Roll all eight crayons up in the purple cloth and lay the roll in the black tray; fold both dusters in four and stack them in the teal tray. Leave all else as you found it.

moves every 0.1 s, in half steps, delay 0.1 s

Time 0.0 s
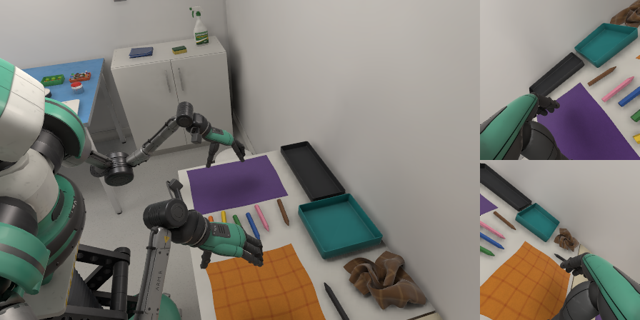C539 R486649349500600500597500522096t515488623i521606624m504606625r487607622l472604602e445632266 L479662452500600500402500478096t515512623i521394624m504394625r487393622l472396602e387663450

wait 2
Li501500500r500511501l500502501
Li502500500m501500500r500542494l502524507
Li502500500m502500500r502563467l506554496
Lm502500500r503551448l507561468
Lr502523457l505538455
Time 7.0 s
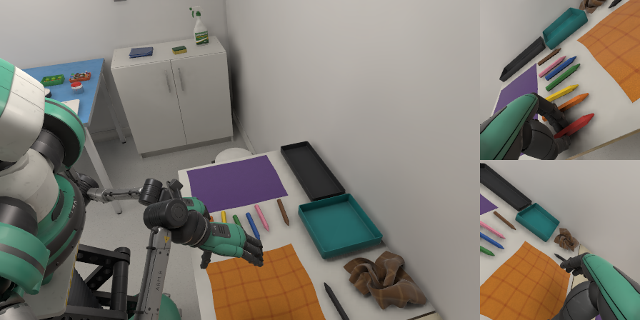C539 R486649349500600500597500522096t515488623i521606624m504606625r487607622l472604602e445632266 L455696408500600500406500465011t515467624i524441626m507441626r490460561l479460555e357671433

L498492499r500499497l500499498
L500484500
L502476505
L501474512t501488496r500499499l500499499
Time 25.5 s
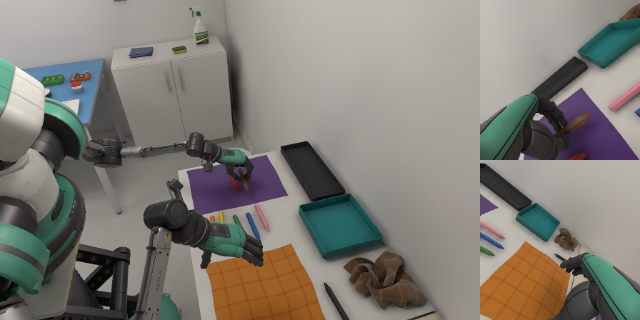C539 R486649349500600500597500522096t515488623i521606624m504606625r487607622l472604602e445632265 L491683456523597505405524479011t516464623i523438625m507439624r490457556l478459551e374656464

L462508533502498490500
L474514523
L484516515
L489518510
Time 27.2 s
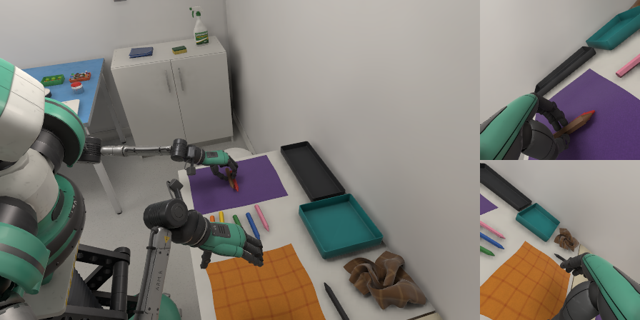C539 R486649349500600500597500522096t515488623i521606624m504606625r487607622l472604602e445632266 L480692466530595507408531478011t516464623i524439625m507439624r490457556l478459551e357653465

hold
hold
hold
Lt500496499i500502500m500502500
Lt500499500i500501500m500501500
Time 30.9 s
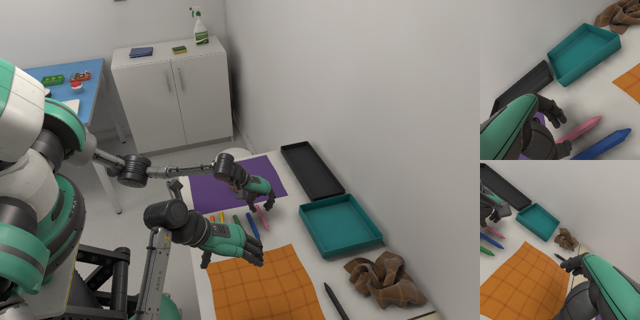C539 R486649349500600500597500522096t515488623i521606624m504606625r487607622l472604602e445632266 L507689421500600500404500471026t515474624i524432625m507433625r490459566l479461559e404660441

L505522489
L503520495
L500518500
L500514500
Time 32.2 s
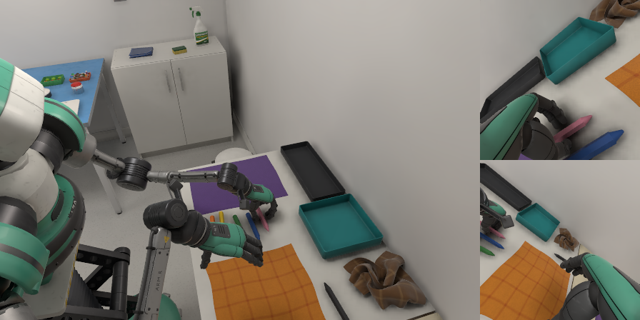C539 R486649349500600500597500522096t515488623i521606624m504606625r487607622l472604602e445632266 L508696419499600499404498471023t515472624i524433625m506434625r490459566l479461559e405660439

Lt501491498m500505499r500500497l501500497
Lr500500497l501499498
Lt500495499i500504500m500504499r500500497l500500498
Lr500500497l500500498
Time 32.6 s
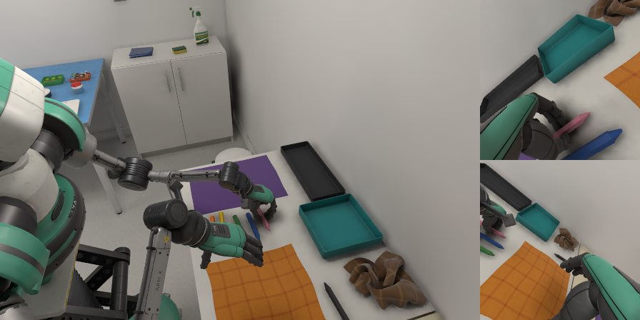C539 R486649349500600500597500522096t515488623i521606624m504606625r487607622l472604602e445632266 L508696419496600498404495471012t516464623i523436624m506437624r490460563l479461556e406660438

Lt500494498i500504499r500500497l500500498
Lt500493498i500505499m500504499l500499498
Lr500499497l500499498
Ll500499498
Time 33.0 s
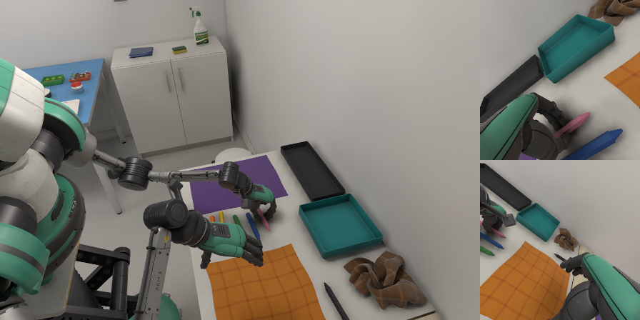C539 R486649349500600500597500522096t515488623i521606624m504606625r487607622l472604602e445632266 L508696419496600498404495471011t516464623i524438625m506438625r490460559l479460553e406660438

Lm499505499
Lr500499499l500499499
L497500501
L497492501
L499484502t501491498r499499499
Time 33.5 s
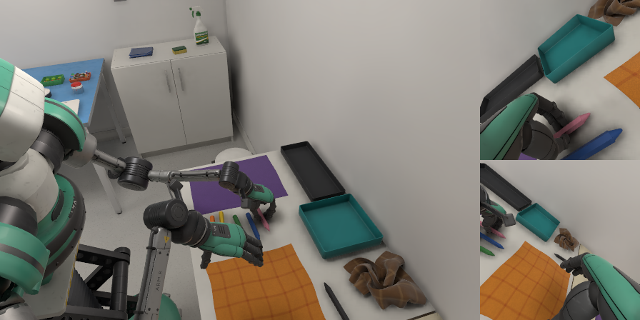C539 R486649349500600500597500522096t515488623i521606624m504606625r487607622l472604602e445632266 L508695419495600498404495471011t516465623i524438625m506439625r490458557l478458551e406660438

L500478504
L498476508
L497472512i499505499m500505498
L493470519e500492520
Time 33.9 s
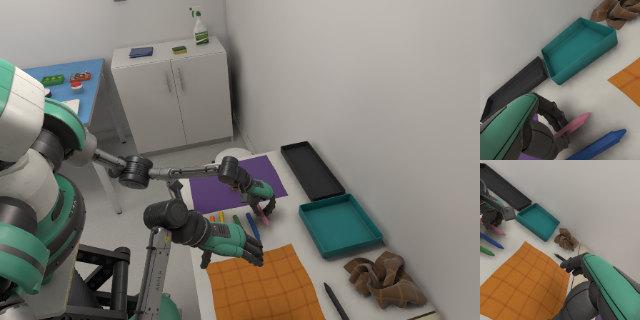C539 R486649349500600500597500522096t515488623i521606624m504606625r487607622l472604602e445632266 L508691420495600498404495471011t516464624i524438625m506439625r490457556l478458551e406659439

L487470527
L478474538502500496500t500490497m500506498
L464482547503502488500
L454488556503504484500
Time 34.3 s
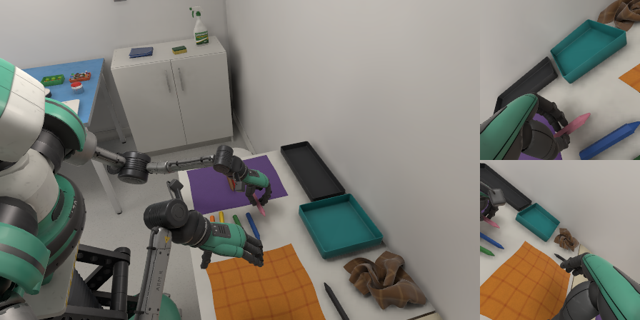C539 R486649349500600500597500522096t515488623i521606624m504606625r487607622l472604602e445632266 L505685426496600499404496471010t516464624i523439625m506439625r490457556l478458551e404658444

L446492563504504482500
L442494566506502483500t500493498i500504499m500504498
L442496567506502483500t500494498r500500501l501501501
L442496566505504480500r500500502l501501502
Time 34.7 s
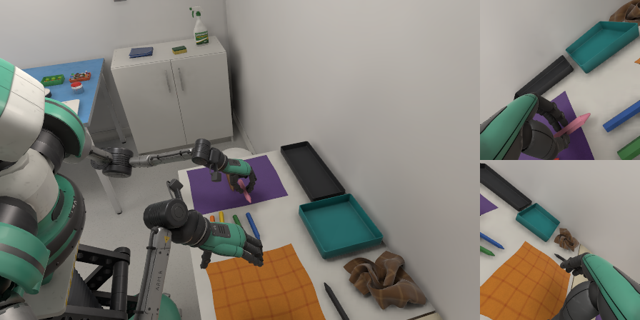C539 R486649349500600500597500522096t515488623i521606624m504606625r487607622l472604602e445632266 L493683441511599503404512474010t515465624i524439625m506439625r490457556l478458551e386660455

L442496566505504480500
L445498565506502483500i499503499m500503499r500501502l500500502e408468541
L450502558506502483500
L460508547504504486500
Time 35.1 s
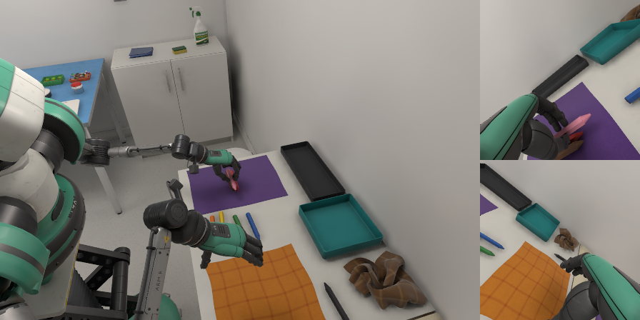C539 R486649349500600500597500522096t515488623i521606624m504606625r487607622l472604602e445632265 L481683455526596506406526477011t515465624i524439625m506440625r490458559l478459553e365656464

L472518536
L485524526
L493528519
L497528512
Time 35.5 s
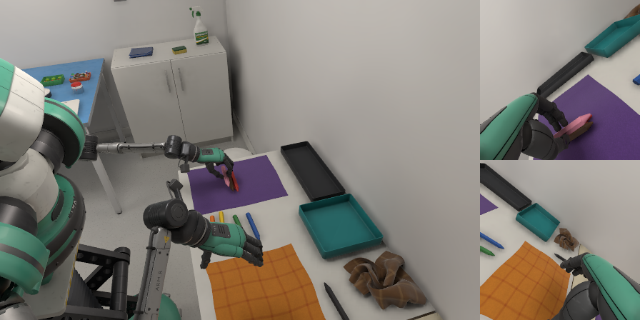C539 R486649349500600500597500522096t515488623i521606624m504606625r487607622l472604602e445632265 L476687463530595507407531478011t515465624i523439625m507439625r490459559l478459554e354651467

L497524507
L498520504
L500518500
L500512500
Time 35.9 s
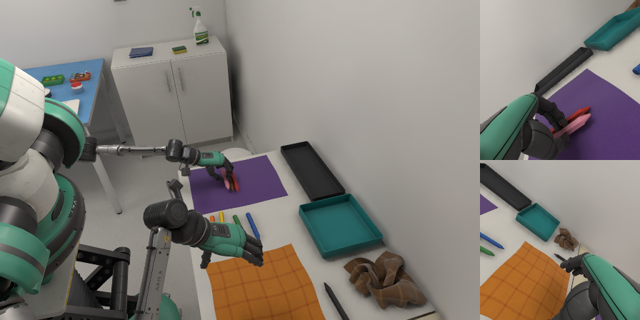C539 R486649349500600500597500522096t515488623i521606624m504606625r487607622l472604602e445632266 L476692464530595507407531478010t515465624i523439625m507439625r490459559l478459554e353652466

Lt502493498
hold
hold
Lt500497499i500501499m500502499
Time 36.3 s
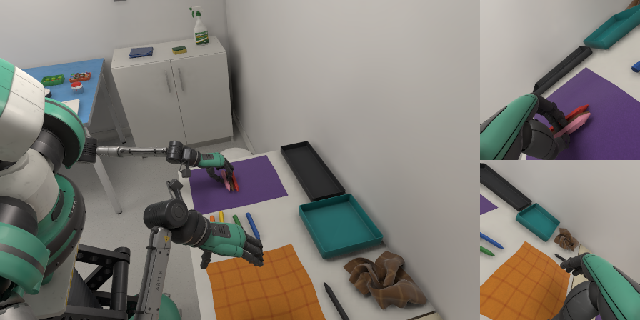C539 R486649349500600500597500522096t515488623i521606624m504606625r487607622l472604602e445632266 L476693464530595507407531478010t516465624i523439625m507440625r490459559l478459554e353653465

Lt499500500i500501500m500499500
Lt499501500i500499500
Lt500502500i500498500m500498500
Lt500506500i500494500m500495500r500500502l500500501
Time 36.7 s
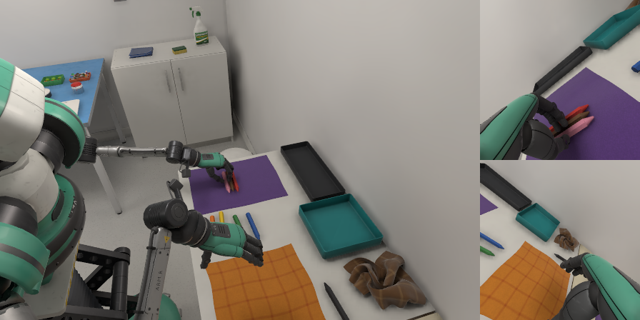C539 R486649349500600500597500522096t515488623i521606624m504606625r487607622l472604602e445632266 L476693464530595507407531478011t515465624i523439625m507439625r490459559l478459554e353653465

Lt500507500m500495500r500500503l500500502
Lm500496500r500500503l500500503
Lr500500503l500500502
Ll500500502
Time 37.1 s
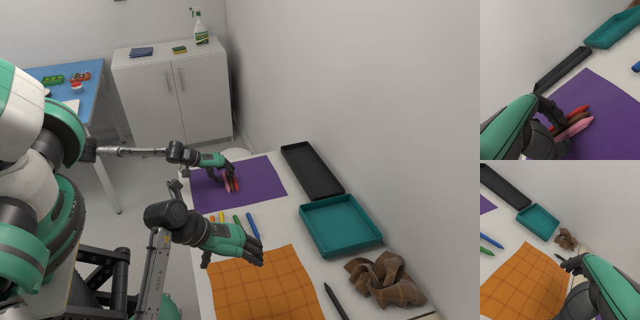C539 R486649349500600500597500522096t515488623i521606624m504606625r487607622l472604602e445632266 L476693464530595507407531478024t515472624i523433625m507434625r490459562l478459556e353653465

Lr500500502
Lr500500502
hold
Lr500501501l501501501
L500492500r500501501
L500478500
L503468495l501501501
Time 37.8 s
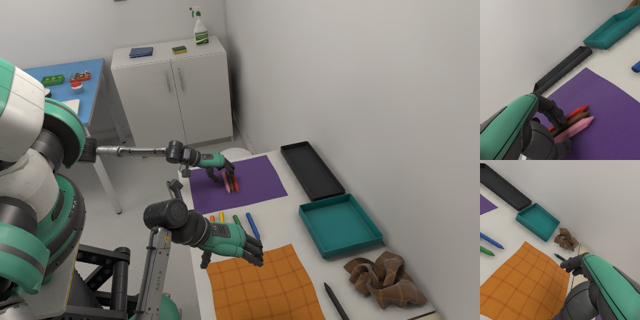C539 R486649349500600500597500522096t515488623i521606624m504606625r487607622l472604602e445632266 L476693464530595507407531478024t515472624i523433625m507433625r490459566l478460558e353652465

L506468487
L512474475499498502500t500502500i500499500m500499500
L520482458498498508500
L528490445497498512500
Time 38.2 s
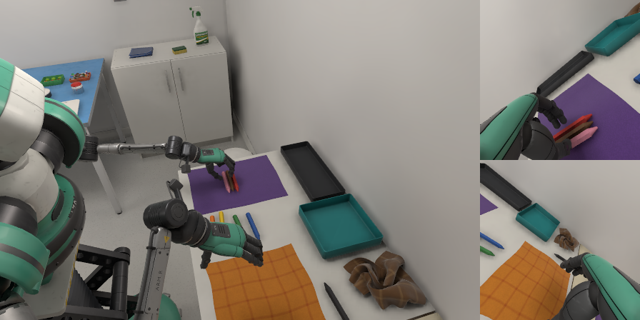C539 R486649349500600500597500522096t515488623i521606624m504606625r487607622l472604602e445632266 L477686461529595507407530478025t515473624i523433625m507433625r490460566l479461559e356652466

L533496434496498514500
L536498429496496514500
L537496427496496514500
L535496426496498514500
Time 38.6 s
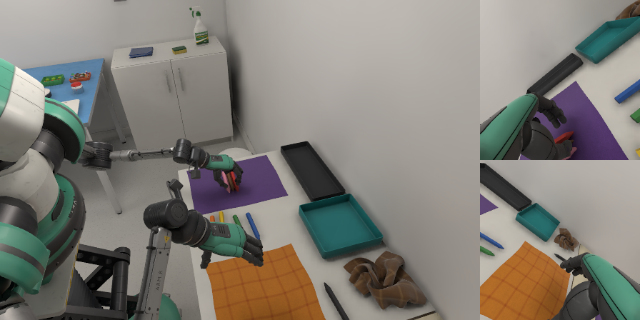C539 R486649349500600500597500522096t515488623i521606624m504606625r487607622l472604602e445632266 L483685448520598505405520475027t515474624i523432625m507432625r490460566l479461559e369659461

L535496426496498514500
L536496429497498512500
L537496427497498512500
L533500429496498514500
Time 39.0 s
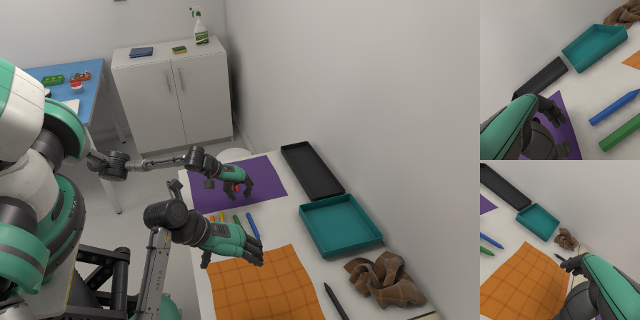C539 R486649349500600500597500522096t515488623i521606624m504606625r487607622l472604602e445632266 L491685432510599503404510473027t515474624i523432625m507432625r490460566l479461559e385663452

L531502435496498514500
L526508444498498510500
L521516455
L516522466
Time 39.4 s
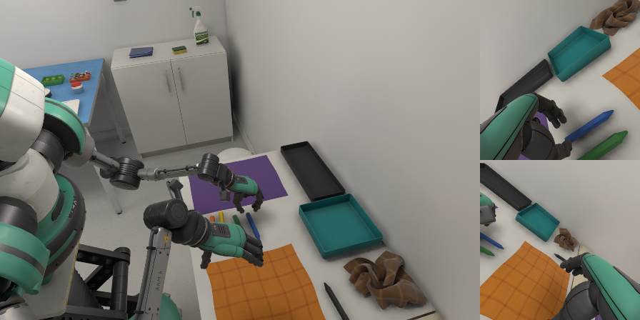C539 R486649349500600500597500522096t515488623i521606624m504606625r487607622l472604602e445632266 L498685417500600500404500471027t515474624i523432625m507432625r490460566l479461559e398663442

L510526474
L506526483
L502524490
L503518495
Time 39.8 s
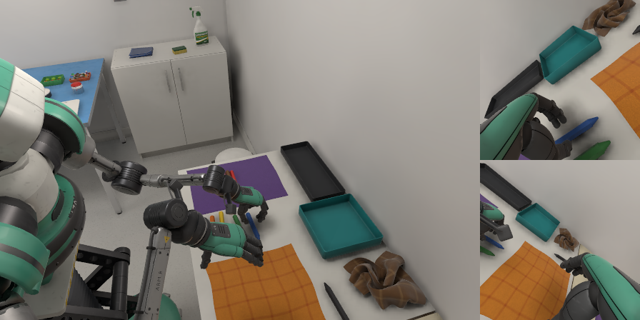C539 R486649349500600500597500522096t515488623i521606624m504606625r487607622l472604602e445632266 L500691411500600501404500471027t515474624i523432625m507432625r490460566l479461559e400664437

L501516498
L500516500
L500516500
L500512500
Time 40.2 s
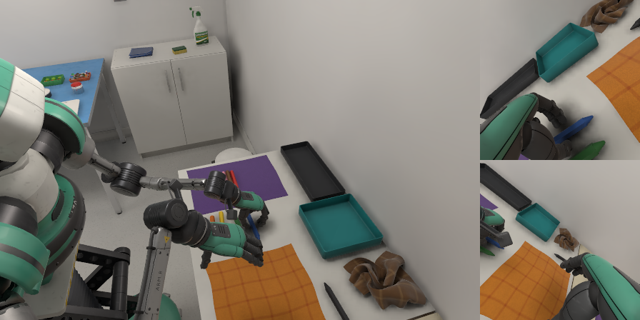C539 R486649349500600500597500522096t515488623i521606624m504606625r487607622l472604602e445632266 L501694411500600500404500471027t515474624i523432625m507432625r490460566l479461559e399664436

hold
hold
Lt500498500i500501500m500501500
Lt501493499i500503499m500503499r500500498l500500498
L497504501499500502500t501489498i500505499m499505498r500500497
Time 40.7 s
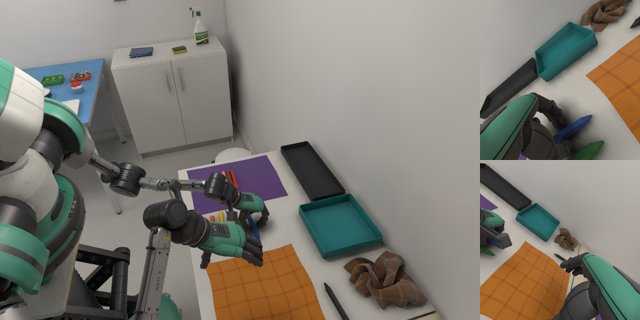C539 R486649349500600500597500522096t515488623i521606624m504606625r487607622l472604602e445632266 L501696411500600500404501471027t515474624i523433625m507433625r490460566l479461559e399664436

L499504502497500505500l501500497
L500502500497500505500t501493498i500503499m500504499r500500497
L498502499498500508500t500496499i500503500r500500497l501499498
Lm500503500l500500498
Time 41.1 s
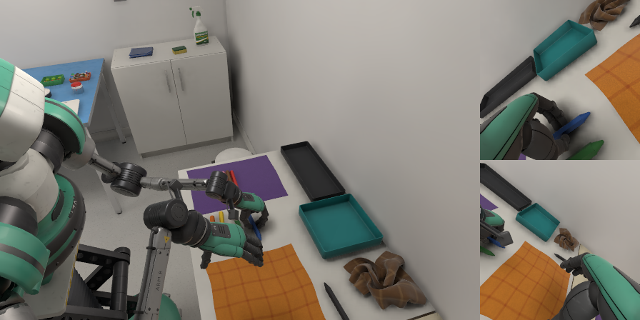C539 R486649349500600500597500522096t515488623i521606624m504606625r487607622l472604602e445632266 L501696410497600499404497471013t516465622i523437624m506437623r490460562l479461556e400664436

Lr500500497l500500498
Lt500495499i499503499l500500498
Lt500499500i500502500m500501500r500499497l500499498
Lr500499499
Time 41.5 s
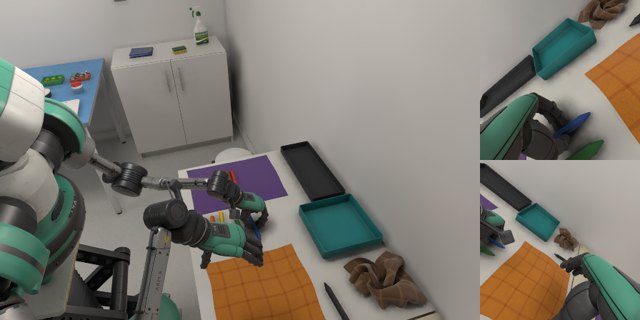C539 R486649349500600500597500522096t515488623i521606624m504606625r487607622l472604602e445632266 L501696410496600499404496471012t516465622i523438624m506438624r490460560l479460554e401664436

Lr500498500l500499500
Lt500497500m500502500
Ll500500501
hold
Lt500496499i500502500m500502500
L497500501
L497492501m500503499e506496507
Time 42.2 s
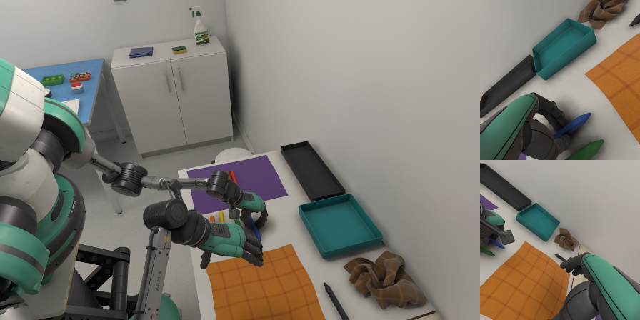C539 R486649349500600500597500522096t515488623i521606624m504606625r487607622l472604602e445632266 L500696410496600499404496471012t516466623i524438625m506439625r490458559l478460554e401664436

L499484502t500496499i499503499
L500478504t500495499
L498474508m500503499
L497470512
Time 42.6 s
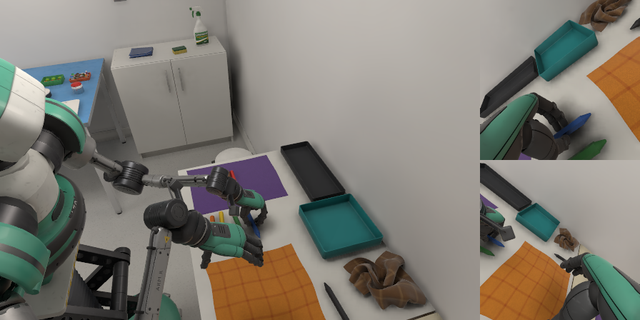C539 R486649349500600500597500522096t515488623i521606624m504606625r487607622l472604602e445632266 L500692411495600499404495471012t516466624i523439625m506439625r490458559l478460554e401663437

L493470519
L488472530t501494498
L479476543502500496500
L469482556502502490500
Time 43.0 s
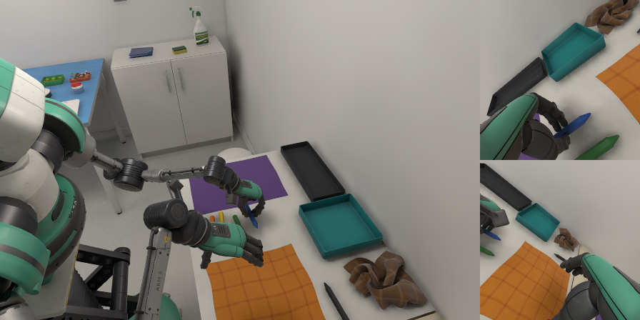C539 R486649349500600500597500522096t515488623i521606624m504606625r487607622l472604602e445632266 L498686416496600499404496471011t516466624i523439625m506439625r490458559l478460554e401662440

L459488569505502485500
L452492574504504482500
L450494578505504480500
L449494580507502481500e406482559
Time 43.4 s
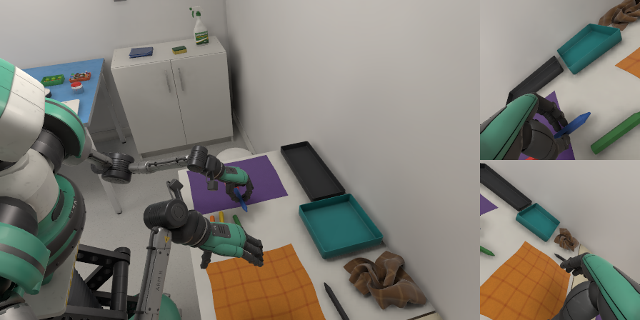C539 R486649349500600500597500522096t515488623i521606624m504606625r487607622l472604602e445632266 L489684432508600501404508474011t516465623i523439625m506439625r490458559l478460554e387663450

L448496582506502483500
L448496582506504483500
L451498576504504482500
L457502568504504482500
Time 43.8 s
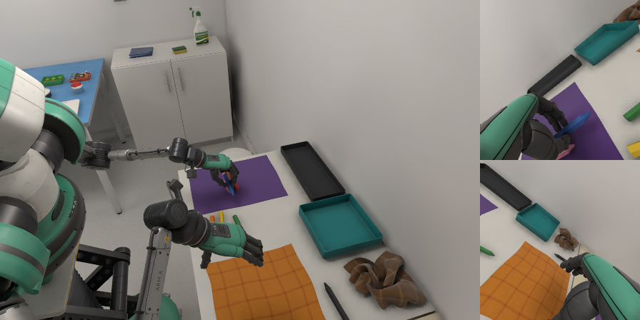C539 R486649349500600500597500522096t515488623i521606624m504606625r487607622l472604602e445632266 L479683449522597505406523476011t516465623i523439625m506439625r490458559l478460554e366658462

L466510557504502486500
L476518542
L485524531
L492528521
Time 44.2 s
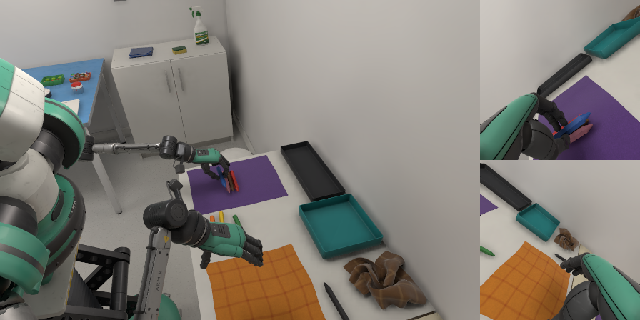C539 R486649349500600500597500522096t515488623i521606624m504606625r487607622l472604602e445632266 L472685460530595506407531478011t516465623i523439625m506439625r490458559l478460554e351651466

L497528512
L497524505
L498520504
L499516502
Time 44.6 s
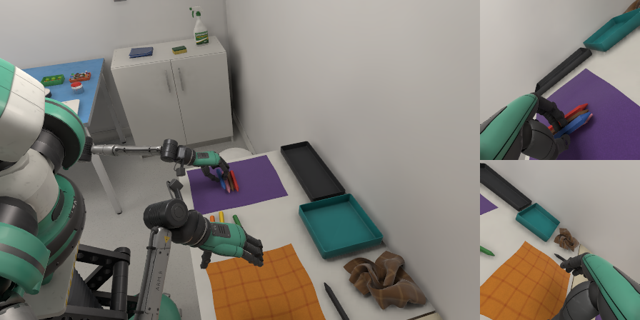C539 R486649349500600500597500522096t515488623i521606624m504606625r487607622l472604602e445632266 L472691463530595507407530478011t516465623i523439625m506439625r490458559l478460554e350651466

L500512500t500495499i500502500m500504499
hold
hold
hold
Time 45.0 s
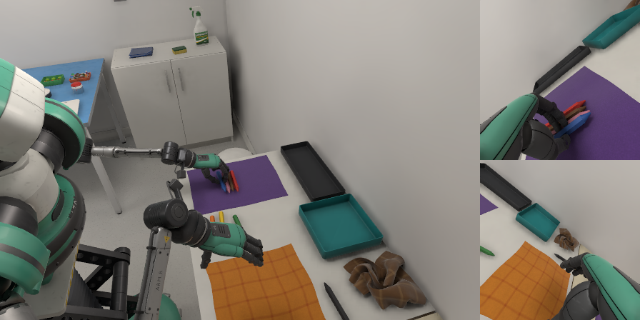C539 R486649349500600500597500522096t515488623i521606624m504606625r487607622l472604602e445632266 L472693463530595507407530478011t516466624i523439625m507440625r490458559l478460554e350652465

Lt500495499
Lt500498500i500501500m500501500
Lt500501500i500499500m500499500
Lt500501500i500498500m500498500
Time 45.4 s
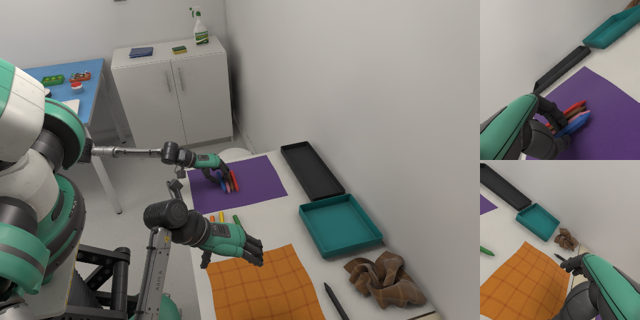C539 R486649349500600500597500522096t515488623i521606624m504606625r487607622l472604602e445632266 L472693463530595507407530478012t516466624i523439625m507440625r490458559l478460554e350652465

Lt500502500i500497500m500497500
Lt500506500i500496500m500494500r500500502l500500502
Lt499506500l500500503
Li500498500
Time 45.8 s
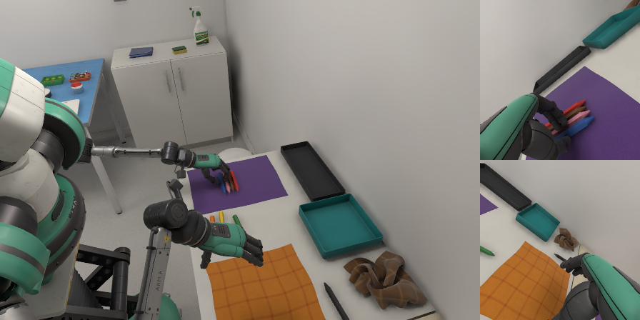C539 R486649349500600500597500522096t515488623i521606624m504606625r487607622l472604602e445632266 L472693463530595507407530478020t516470624i523435625m507435625r490458560l478460555e350652465

Lr500500502
Ll500500502
Lr500500502
Lr500500502
hold
Lr500501502l501501501
hold
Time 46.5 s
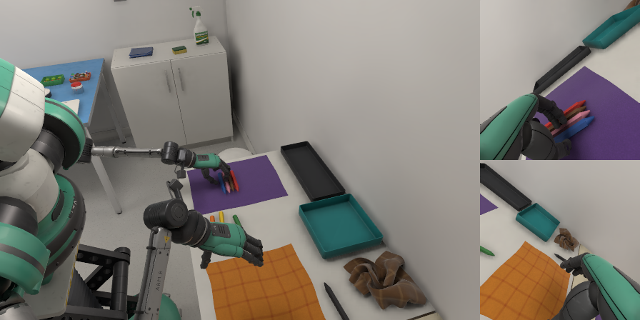C539 R486649349500600500597500522096t515488623i521606624m504606625r487607622l472604602e445632266 L472693463530595507407530478024t515473624i524434625m507433625r490459565l478460559e350652465

L500498500
L500484500r500501501l500501501
L501470498
L502468492
L506472483t500501500i500499500m500499500
